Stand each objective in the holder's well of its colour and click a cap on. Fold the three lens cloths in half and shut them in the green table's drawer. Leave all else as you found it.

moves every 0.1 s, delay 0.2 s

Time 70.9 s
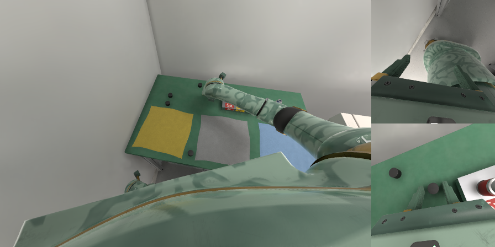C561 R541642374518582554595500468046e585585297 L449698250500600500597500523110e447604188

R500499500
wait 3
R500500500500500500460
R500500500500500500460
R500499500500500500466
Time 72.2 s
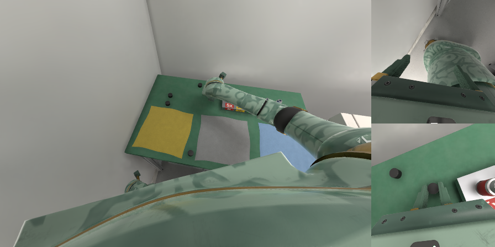C561 R541641374518582554595500468026e585584297 L449698250500600500597500523110e447604188

R500472500
R500464500
R502462499
R507467496500499500500
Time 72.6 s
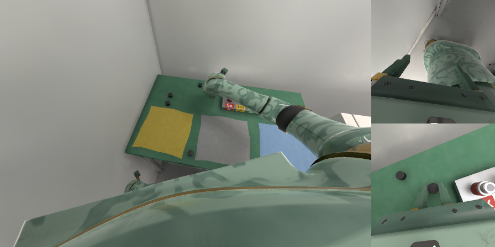C561 R541634374518582555595501468026e587583298 L449698250500600500597500523110e447604188

R514475492500497500500
R524486486500495500500
R531494482500493500500
R535499480499492500500
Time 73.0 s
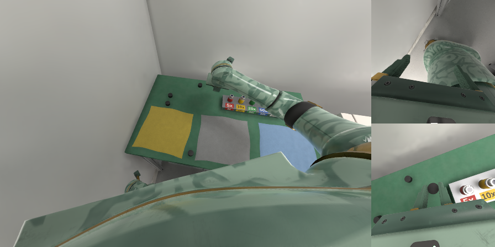C561 R544620373517582555595501470026e592579298 L449698250500600500597500523110e447604188

R534500480499492500500
R527504484500494500500
R519508489500496500500
R510511494
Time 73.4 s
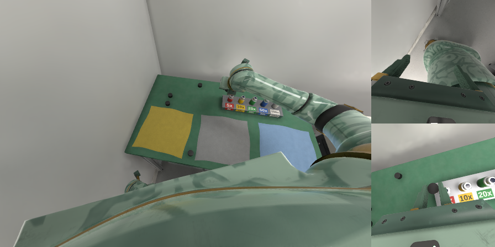C561 R557619365511582556598501480026e609572290 L449698250500600500597500523110e447604188

R504510498
R501506500
hold
hold
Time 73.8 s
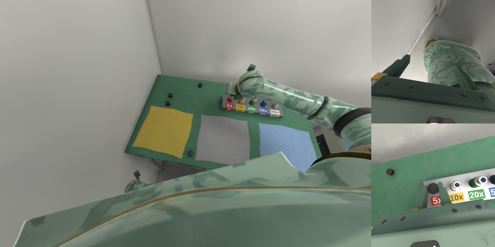C561 R562623362509582557599501484026e614570286 L449698250500600500597500523110e447604188

R499499500500499500500
hold
R500500500
R500501500500500499500
R500502499
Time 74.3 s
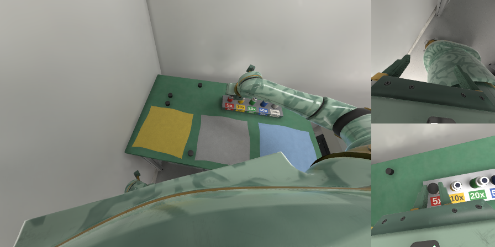C561 R562623362508582557599501485026e614570286 L449698250500600500597500523110e447604188

R500502499
R500502500500499500500
R500503500
R500503500
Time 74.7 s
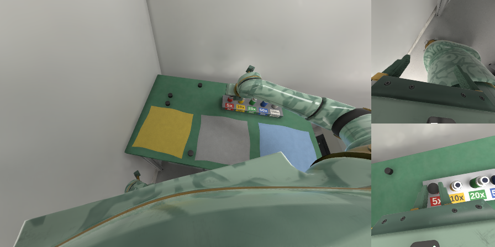C561 R562624362509582557599500485026e613570286 L449698250500600500597500523110e447604188

R499503499
R499503500
R500504500
R500500500
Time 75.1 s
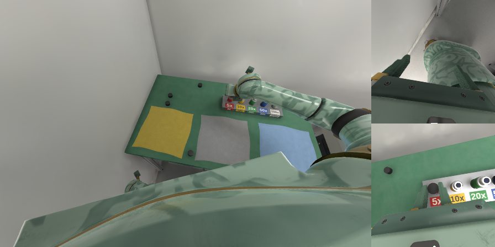C561 R562625362509582557599500485026e613571286 L449698250500600500597500523110e447604188

hold
hold
hold
hold
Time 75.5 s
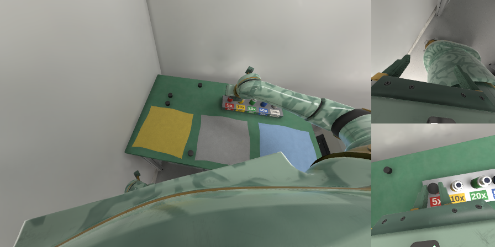C562 R562625362509582557599500485026e613571285 L449698250500600500597500523110e447604188

hold
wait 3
R500501500
R500502500
R500503499
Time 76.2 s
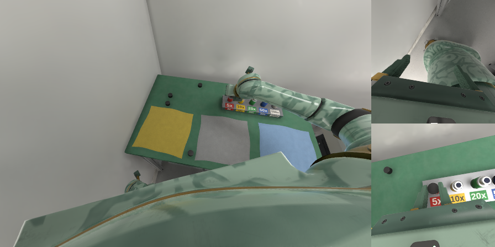C561 R562625362509582557599500485026e613571285 L449698250500600500597500523110e447604188

R500502499
R500502500500501500500
R499503500
R499503500
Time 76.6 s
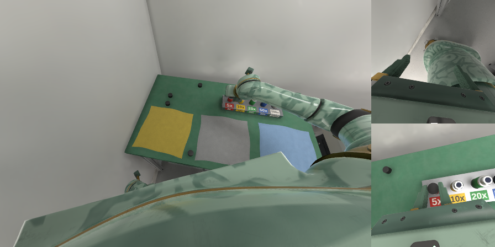C561 R562626362509582557599500485026e613571285 L449698250500600500597500523110e447604188

R500503500
R500504500
R500505500
R500506500
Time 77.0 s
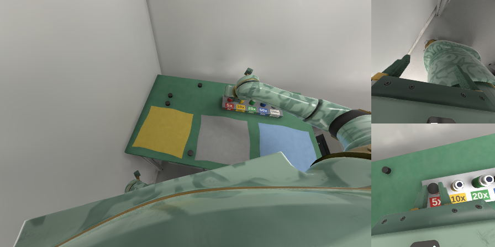C561 R562627362509582557599500485026e613572286 L449698250500600500597500523110e447604188

R500507500
R500507500
R500508501
hold
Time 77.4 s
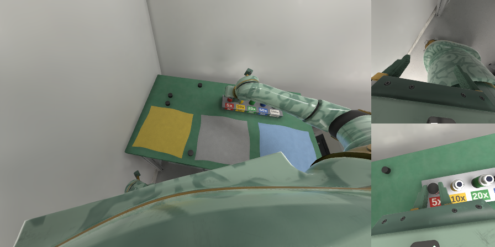C561 R562627362509581557599500484026e613572286 L449698250500600500597500523110e447604189

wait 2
R500506500
R500504500
R500501500
R500499500
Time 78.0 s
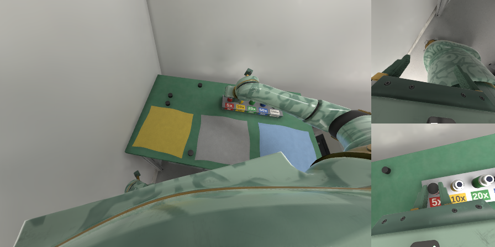C561 R562627362509581558599500485026e613572286 L449698250500600500597500523110e447604189

R499497499
R499496499
hold
R500498500
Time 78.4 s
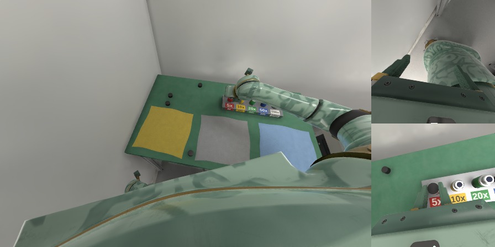C561 R562627362509582557599500485026e613571285 L449698250500600500597500523110e447604188

hold
hold
hold
R500501500
R500502500
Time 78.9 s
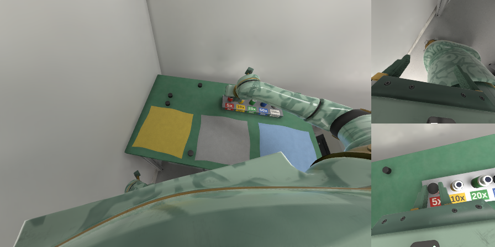C561 R562626362509582557599500485026e613571285 L449698250500600500597500523110e447604188

R499502499
R499502499
hold
hold
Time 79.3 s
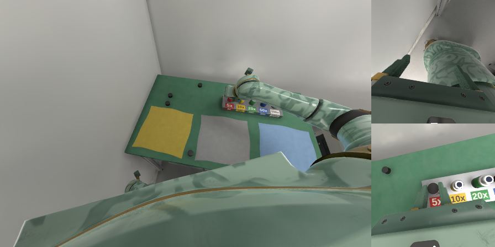C561 R562627362509582557599500484026e613572285 L449698250500600500597500523110e447604188

R500500500500500501520
hold
hold
hold
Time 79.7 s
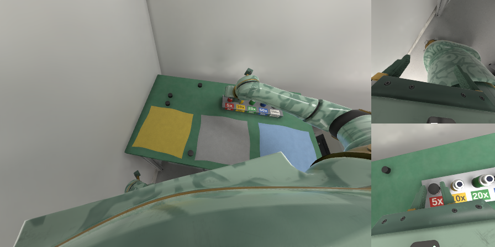C561 R562627362509582557599500484046e613572285 L449698250500600500597500523110e447604188

R500499500
R500494500
R499488500
R497481502
R493477506500499500500
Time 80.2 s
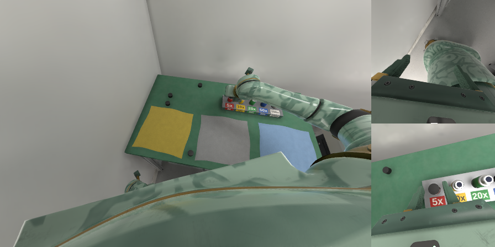C561 R562625362509582557599500484046e613571285 L449698250500600500597500523110e447604188

R482481516499496500500
R471491525499493500500
R465499531500492500500
R463501532500492500500
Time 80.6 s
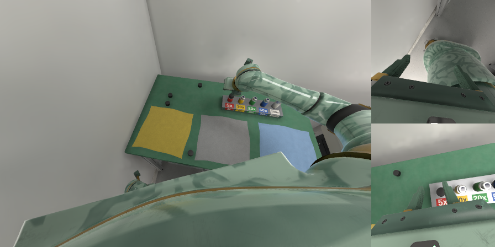C561 R557618366506582556599500488046e611570289 L449698250500600500597500523110e447604188

R461502533500491500500
R461502533501491500500
R461503533501491500500
R462503532501491500500
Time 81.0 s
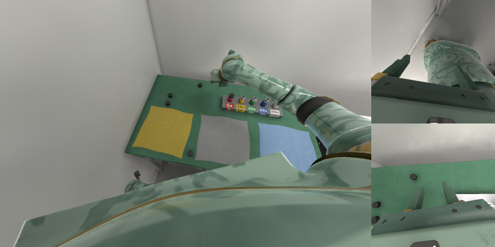C561 R541619380500583556600500501046e597574299 L449698250500600500597500523110e447604188

R465506530500491501500
R470511525500492501500
R481520516
R491527508501498500500
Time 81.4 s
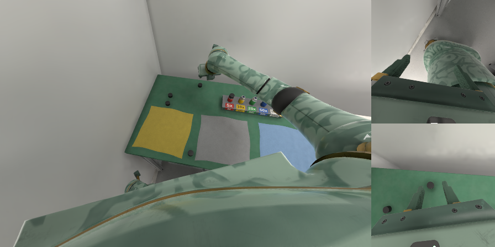C561 R526621393492583556599501513046e581574308 L449698250500600500597500523110e447604188

R498524502
R500516500
R501508499
hold
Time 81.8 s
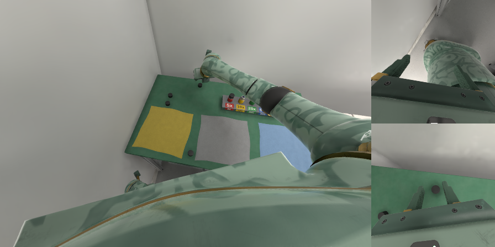C561 R522630397491583556599500516046e572575310 L449698250500600500597500523110e447604188

hold
hold
R500501500
R500503500
R500507500
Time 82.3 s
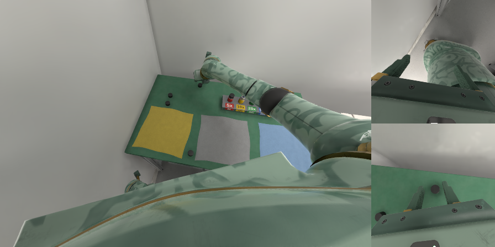C561 R522631397491582556599500516046e572576309 L449698250500600500597500523110e447604188

R500510499
R501513499501500500500
R501513500
R501513500
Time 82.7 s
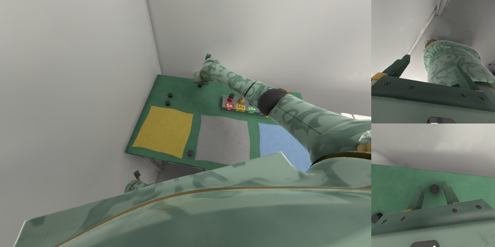C561 R522635397491582556599500516046e571576309 L449698250500600500597500523110e447604188

R500511500
R500508499
R500504499
hold
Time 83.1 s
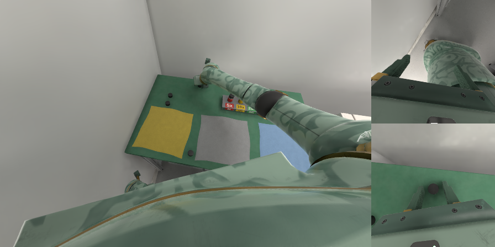C561 R523640397491582557599500516046e569578308 L449698250500600500597500523110e447604188

R500500500
R500500500
hold
R500499500500500500460
R500499500500500500460
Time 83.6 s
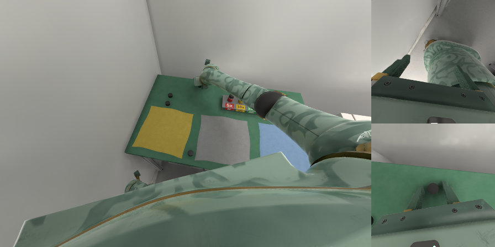C561 R523641397491582557599500516046e569578308 L449698250500600500597500523110e447604188

R500500500500500500460
hold
hold
hold
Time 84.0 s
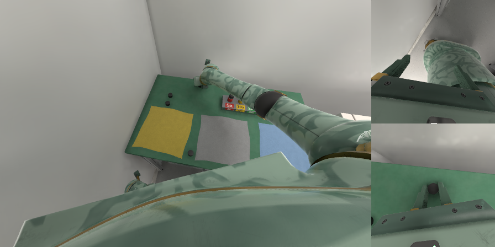C561 R523641397491582557599500516026e568578308 L449698250500600500597500523110e447604188

R500495499
R500488499
R500478500
R500470500
R500463500
R501460499
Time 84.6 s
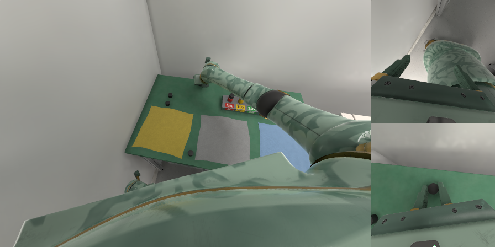C561 R523636397491582557599500516026e571577309 L449698250500600500597500523110e447604188

R509465495500502500500
R517475489500504500500
R527487482500506500500
R534495477500507499500
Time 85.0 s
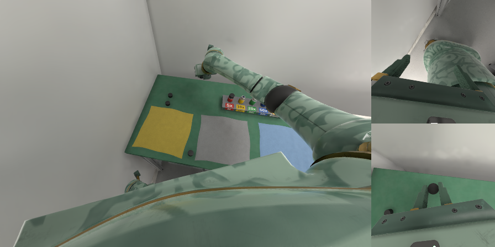C561 R524621396491582557599500515026e577573310 L449698250500600500597500523110e447604188

R537499475499507500500
R537500474499507500500
R537500474499508500500
R538500474500508500500
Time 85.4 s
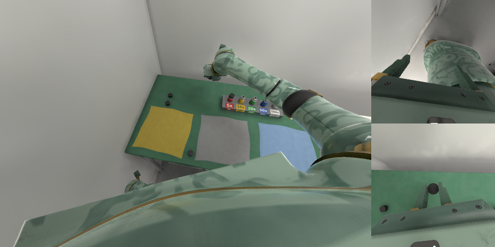C561 R537618387496582558600500506026e590574304 L449698250500600500597500523110e447604188

R538500474500508500500
R538501474499508499500
R538500474499508499500
R538500474500507500500
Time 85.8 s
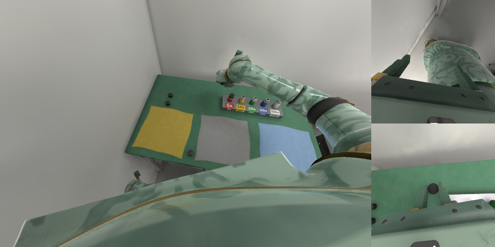C561 R552617376502581558600500495026e604572295 L449698250500600500597500523110e447604188

R538500474500507500500
R536501475499508500500
R529504480499507500500
R521509485500504500500
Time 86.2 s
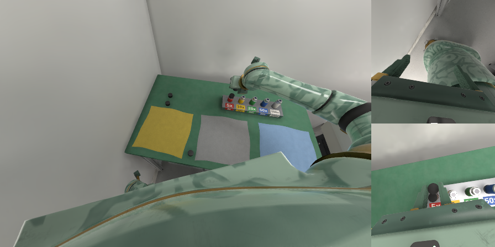C561 R567617365509582557599500485026e616565286 L449698250500600500597500523110e447604188

R512511492500502500500
R505510497
hold
R500502500
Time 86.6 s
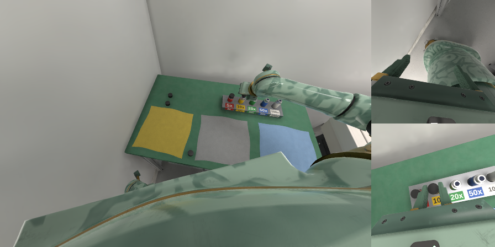C561 R577620359513582556598500478026e622560280 L449698250500600500597500523110e447604188

hold
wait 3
R499500500
R499501500
R499502500
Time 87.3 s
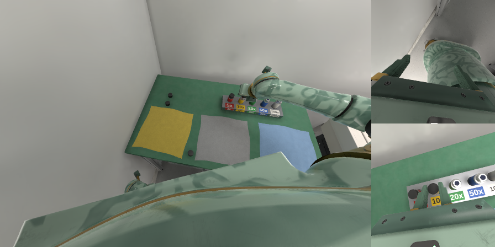C561 R577622359513582556597500478026e622561280 L449698250500600500597500523110e447604188

R500503500
R500503500
R500503500
R500503500
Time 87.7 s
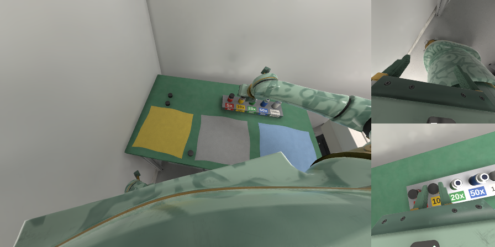C561 R577623359513582556597500478026e622561280 L449698250500600500597500523110e447604188

R500504500
R500505500
R500504500
R500503499
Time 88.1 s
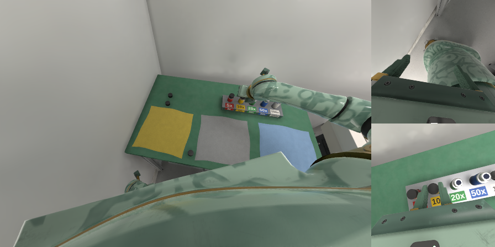C561 R577625359513582556597500478026e621562280 L449698250500600500597500523110e447604188

R500503499
R500504500
R500505500
R500507500
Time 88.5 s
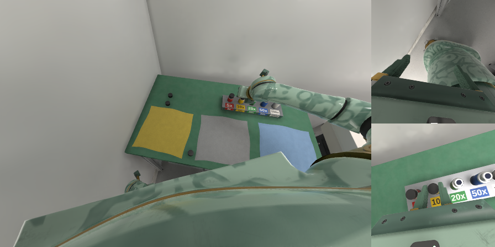C561 R577626359513582556597500478026e621563280 L449698250500600500597500523110e447604188

R500508500499500500500
R500508500
R500509500
hold
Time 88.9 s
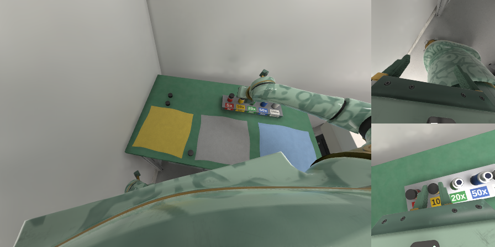C561 R577626359513581557597500478026e621563281 L449698250500600500597500523110e447604189

hold
R500507500
R499504500
R499502499
R499500499
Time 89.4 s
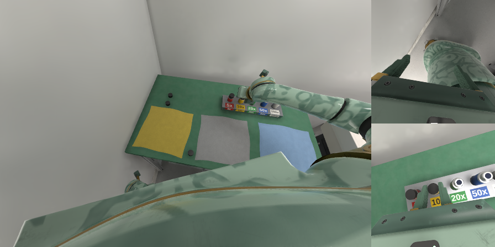C561 R577626359513581557597500478026e621563281 L449698250500600500597500523110e447604189

hold
hold
R499500499499500500520
hold
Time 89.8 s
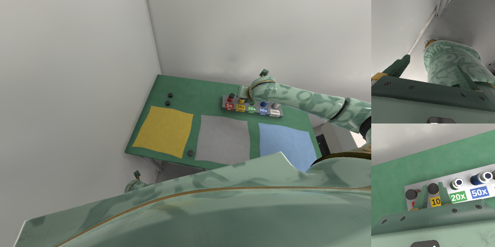C561 R577626359513582556597500478026e621563280 L449698250500600500597500523110e447604188

R500499500500500500500
hold
R500499500
R500494500
R499488500
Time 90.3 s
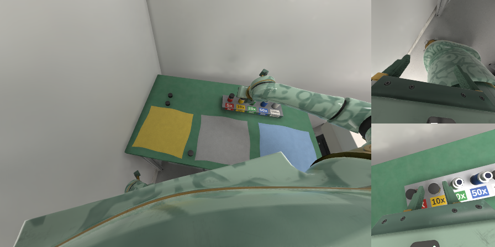C561 R577626359513582556597499478046e621563280 L449698250500600500597500523110e447604188

R495479501500499500500
R489475502500498500500
R474482504500495500500
R459492507500491500500
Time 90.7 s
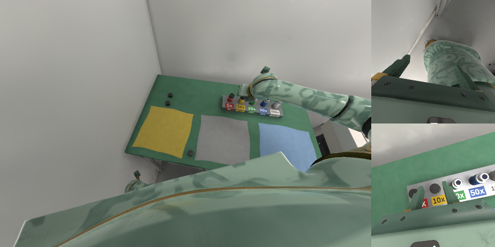C561 R576621359513582556598500478046e622561281 L449698250500600500597500523110e447604188

R449499509500489500500
R447500509500489500500e469527519
R446501508500489500500
R446501508500489500500
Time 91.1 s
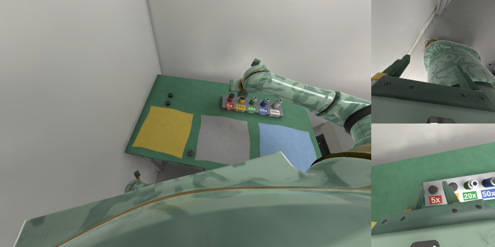C561 R561616362507582557599500489046e615567287 L449698250500600500597500523110e447604188

R446502508500489500500
R446501508500488500500
R446501508500488500500
R446501508500489501500
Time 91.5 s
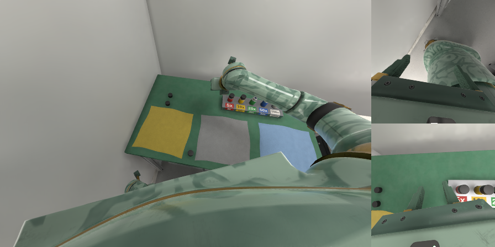C561 R538617365498582557600499505046e601575295 L449698250500600500597500523110e447604188

R446501508500489501500
R446501508500489501500
R446501508501489500500
R447502507501488500500
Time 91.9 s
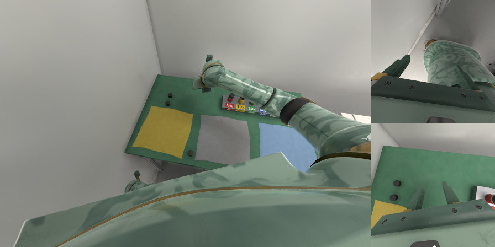C561 R516618369488582555598500521046e585579303 L449698250500600500597500523110e447604188

R447501508500488501500
R448502508500489501500
R451506507500490501500
R458511505500491501500
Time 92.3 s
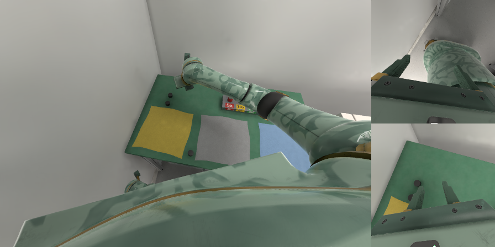C561 R493618373479582553593499537046e568578308 L449698250500600500597500523110e447604188

R474521503500494501500
R489529501
R499526500
R501517500
